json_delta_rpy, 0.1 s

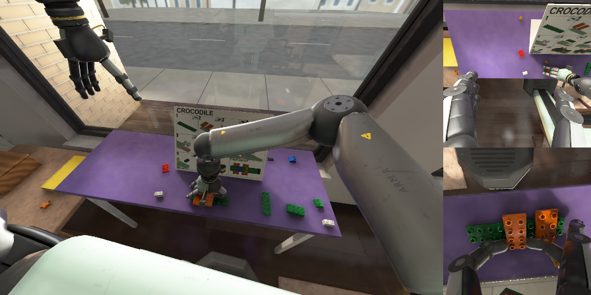R 391 125 13, -1 3 -100, -6 100 4, 26, tips 0 -23 129, 23 91 139, 0 21 131, -23 91 138. L 453 407 409, 0 0 -100, 0 -100 0, 126, tips 0 76 145, 23 -74 147, 0 -74 147, -23 -74 147. Base. Camera 132 19 611, 66 14 -74, 21 -98 0

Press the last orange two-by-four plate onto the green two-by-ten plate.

{"right": {"position": {"x": -1.0, "y": -0.2, "z": 7.0}, "rotation": {"roll": -0.5, "pitch": -0.1, "yaw": 0.0}, "grip": 0.22, "index": {"index_x": 0.0, "index_y": 3.5, "index_z": -2.6}, "ring": {"ring_x": 0.0, "ring_y": 3.5, "ring_z": -1.9}}}
